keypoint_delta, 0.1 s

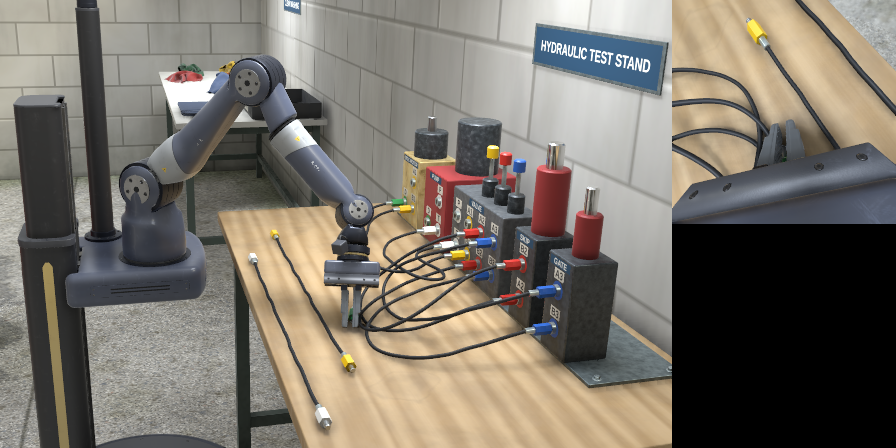R 41 677 1476, -3 87 -50, -100 0 5, 9. Base. Camera 694, 1 30 95, 100 -2 0

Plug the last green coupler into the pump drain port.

R503501500521499499478499501 B500500500
